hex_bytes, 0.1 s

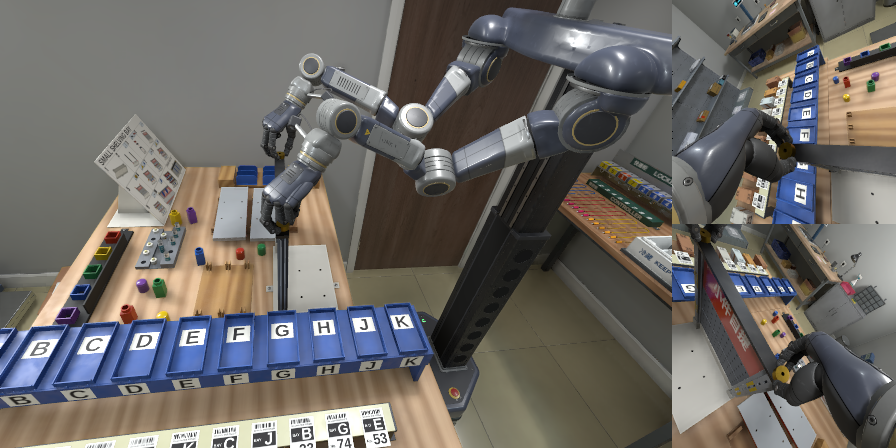R -115 420 850, 0 100 0, -76 0 -65, 20, tips 15 30 124, 24 64 125, 5 65 125, -10 41 57, -22 42 52. L -69 421 534, 1 100 0, 76 -1 65, 20, tips 15 -28 124, 24 -63 126, 6 -64 125, -10 -42 56, -22 -41 52. Base. Camera 1610, 6 61 79, 100 -10 0

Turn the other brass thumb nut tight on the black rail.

80080080080E804A72F378008008008008008008008008007F4804802800800800800802805800807A71F12800800800800800800800800800800800800800800800800800800
